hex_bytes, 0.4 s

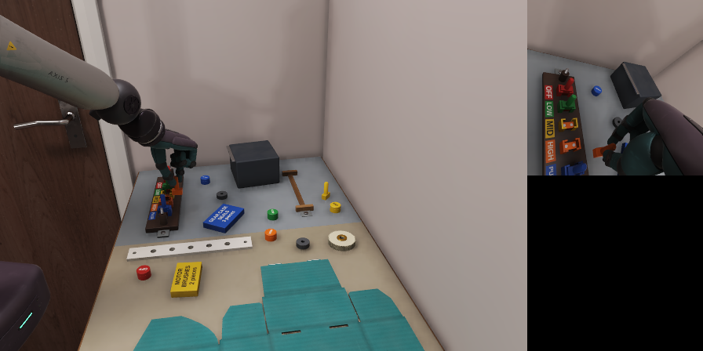R -201 391 768, 2 100 2, 53 -3 85, 0, tips 15 36 124, 16 56 126, 7 45 63, -11 42 56, -22 42 51. Base. Camera 483, -1 45 89, 100 3 0

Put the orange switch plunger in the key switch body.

8DD80A8A37F98036F1FFF800800800800800800800800800800800800800800800800800800
